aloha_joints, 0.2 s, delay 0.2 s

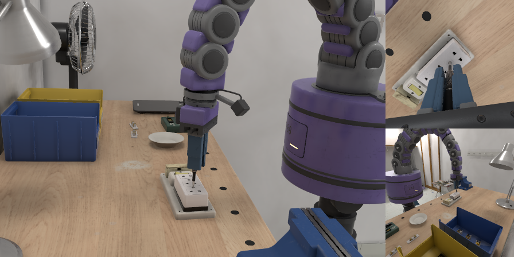R joints -21 15 -12 24 27 13 44, 470 258 112, 0 1 -100, 47 88 1, 14. Torso joints 200. Base. Camera 617 1091 443, -15 -94 -29, -99 14 6
[-0.368, 0.260, -0.201, 0.425, 0.474, 0.221, 0.770, 0.14, 0.200, 0.000, 0.000, 0.000]

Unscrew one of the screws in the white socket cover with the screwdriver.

[-0.464, 0.266, -0.076, 0.431, 0.180, 0.206, -0.001, 0.04, 0.199, 0.000, 0.000, 0.000]
